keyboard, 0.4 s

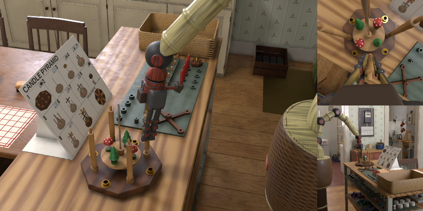R -24 778 966, -13 99 -5, -38 0 92, 16. Base. Camera 907, 1 57 82, 100 -2 0

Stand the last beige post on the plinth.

> f6 x16
